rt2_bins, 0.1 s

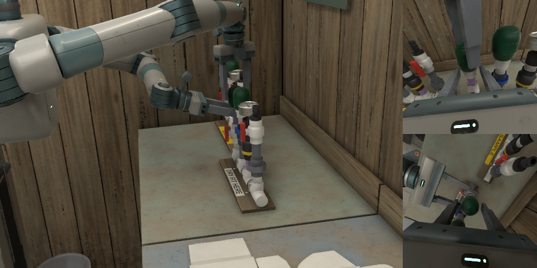R 672 179 262, 0 1 -100, 94 33 0, 71. L 675 179 203, 96 -1 -30, -1 -100 0, 60. Base. Camera 375 -1248 682, 11 93 -36, 99 -14 -6

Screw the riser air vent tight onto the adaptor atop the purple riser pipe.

0 128 128 129 128 128 128 115 127 128 129 128 128 128 136 128 128 128
